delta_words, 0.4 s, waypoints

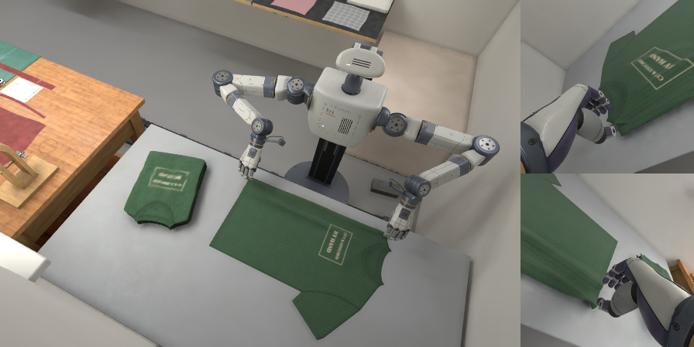R 10 1218 784, -4 100 -8, -42 -8 -90, 30, tips 15 24 124, 21 69 125, 4 69 125, -12 70 122, -27 72 109. L 571 1217 521, -4 100 -8, 42 9 90, 30, tips 15 -24 124, 21 -69 125, 4 -70 126, -13 -70 122, -28 -72 109. Base. Camera 1299, 3 84 54, 100 -4 0

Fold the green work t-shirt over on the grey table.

R left 58 down 2 near 129 tipaway 2 tipright 1 open 16t500492500i500508500m500508500r500508500l500508500 L left 65 down 3 near 127 tipaway 2 tipright 1 open 16t500508500i500492500m500492500r500492500l500492500
